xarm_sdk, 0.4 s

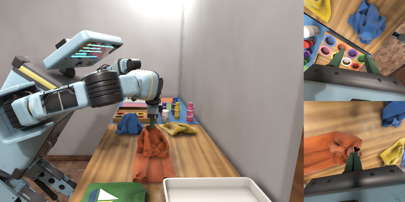R 534 -37 137, 0 27 -96, 0 96 27, 2. L 430 350 191, 0 0 -100, -94 -34 0, 60. Base. Camera 495 -943 455, 4 98 -22, 100 -4 2
right.set_servo_cartesian([534.0, -37.2, 137.5, 164.6, 0.2, 179.8])
right.set_gripper_position(16)
left.set_servo_cartesian([430.4, 350.1, 191.2, -179.7, 0.1, -70.0])
left.set_gripper_position(467)
base.move(0.0, 0.0, 0.0)

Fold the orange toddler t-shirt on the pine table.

right.set_servo_cartesian([534.7, -2.6, 109.7, 168.9, 0.2, 179.8])
right.set_gripper_position(0)
base.move(0.0, -0.1, 0.0)
